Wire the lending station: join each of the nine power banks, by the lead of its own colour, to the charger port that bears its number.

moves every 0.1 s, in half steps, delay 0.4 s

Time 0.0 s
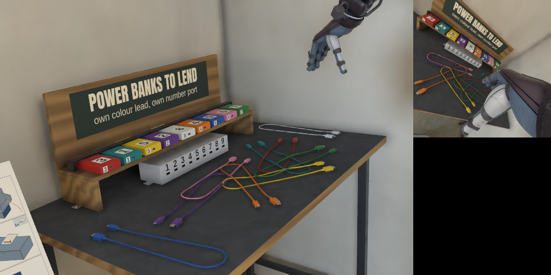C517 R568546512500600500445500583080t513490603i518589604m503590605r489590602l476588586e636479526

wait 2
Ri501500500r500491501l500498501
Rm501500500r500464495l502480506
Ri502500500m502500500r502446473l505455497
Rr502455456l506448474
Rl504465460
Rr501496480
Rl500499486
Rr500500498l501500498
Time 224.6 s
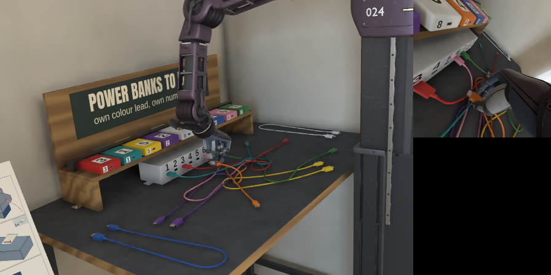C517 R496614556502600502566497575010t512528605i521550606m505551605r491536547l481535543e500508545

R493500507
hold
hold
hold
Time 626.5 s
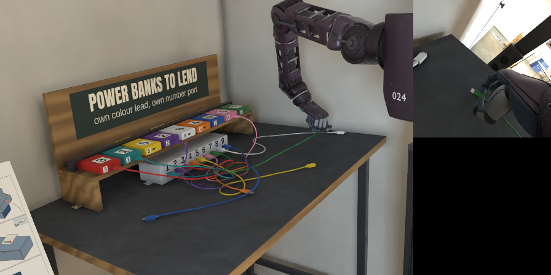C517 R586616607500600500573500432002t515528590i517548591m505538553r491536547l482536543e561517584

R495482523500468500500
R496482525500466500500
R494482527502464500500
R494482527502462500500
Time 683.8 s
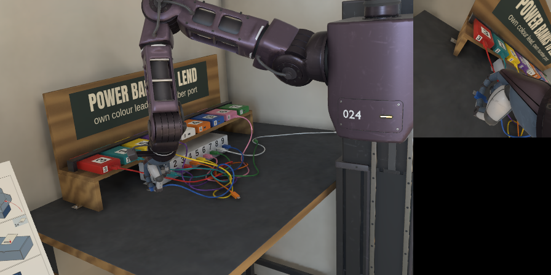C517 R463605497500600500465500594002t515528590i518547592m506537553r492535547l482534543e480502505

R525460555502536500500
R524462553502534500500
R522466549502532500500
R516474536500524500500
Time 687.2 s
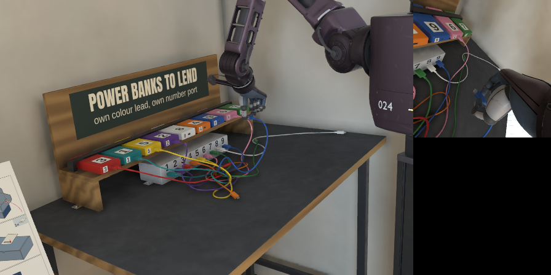C517 R526587563500600500554500584003t517527591i515547591m506538552r492536547l482535542e543484545

Rt499510495
hold
hold
hold
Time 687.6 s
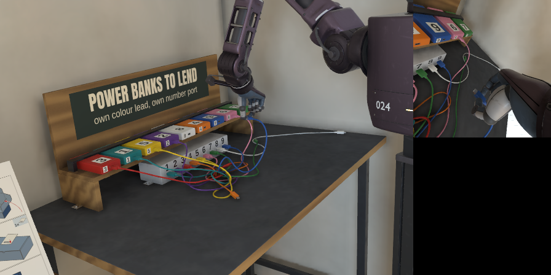C517 R525587562500600500554500584003t517527591i515547591m506538552r492536547l482535542e543484545

hold
R502502512500502500500
R503504530500504500500
R502508554500506500500
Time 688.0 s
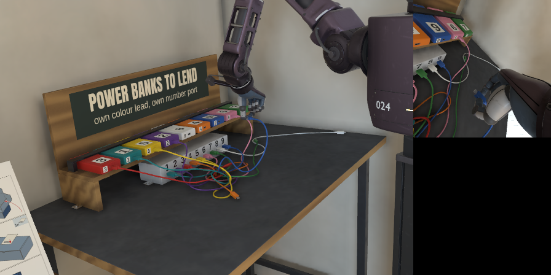C517 R525587562500600500554500584003t516527591i515547591m506538552r492536547l482535542e543484545

R503512572500508500500
R501522585500510500500
R500528589502510500500
R496536582
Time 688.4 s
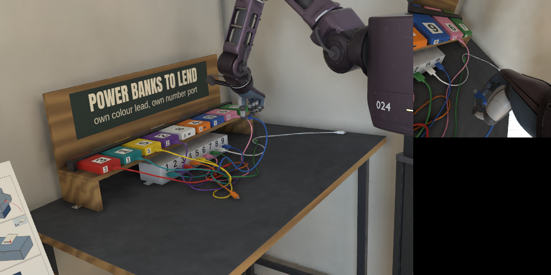C517 R526588569500600500556500583003t516527591i515548591m506538552r492536547l482535542e544485547

R492540568
R491532546
R494520529
R498510512
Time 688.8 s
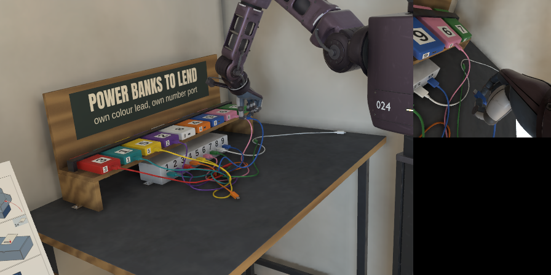C517 R526594587500600500561500579003t516527591i515548591m506538552r492536547l482535542e543493554

hold
Rt498510496i502490494
hold
hold
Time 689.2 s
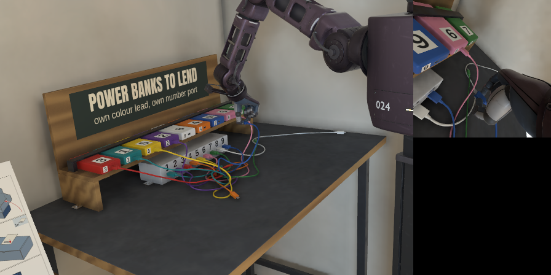C517 R524600595500600500561500579003t516527591i515548591m506538552r492536547l482535542e542499557

R502498498500502500500
hold
hold
hold
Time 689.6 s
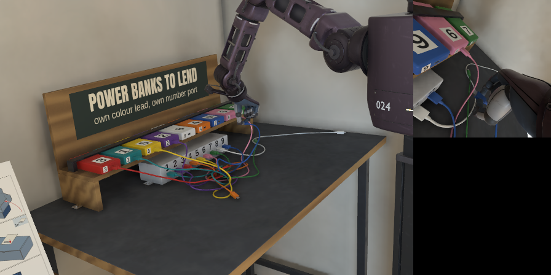C517 R524600595500600500561500579003t514527591i516547592m506538552r492536547l482535542e542499557

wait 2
R489500506504502501500t502510495
R474502516507506503500
R460504528513510504500
R449504538517512503500
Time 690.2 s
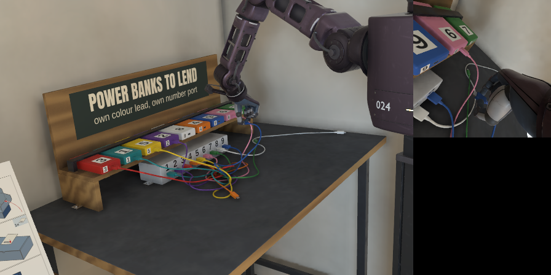C517 R524600595500600500562500579003t513527591i516548592m506538552r492536547l482535542e542499557

R449506536513510504500
R458504529507506503500
R473502520
R482500513
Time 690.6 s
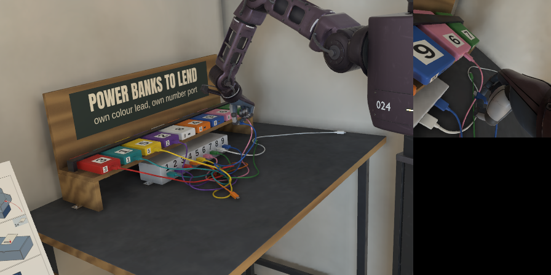C517 R518600600498600507566496575003t514527591i516548592m506538552r492536547l482535542e539505559

hold
hold
hold
hold
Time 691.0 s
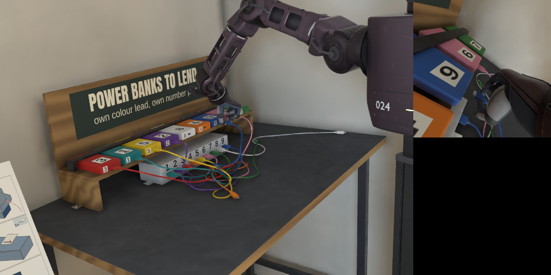C517 R510601606498599511569494572003t514527591i516548592m506538552r492536547l482535542e537512560

hold
R496498501
R492498503502498500500
R492500503t503510495
R494500503
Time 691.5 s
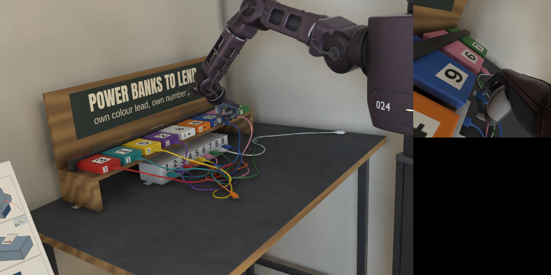C517 R509601607497599511569494572003t514527591i516548592m506538552r492536547l482535542e537512560

R494498503
R492498503
hold
hold
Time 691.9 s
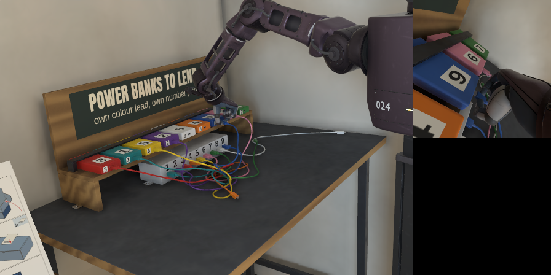C517 R508601608498599512568493573003t515527591i516548592m506538552r492536547l482535542e536513561

hold
hold
R496498503510498511500
R496498503517498522500t503515493i503485490m500500501l500500501
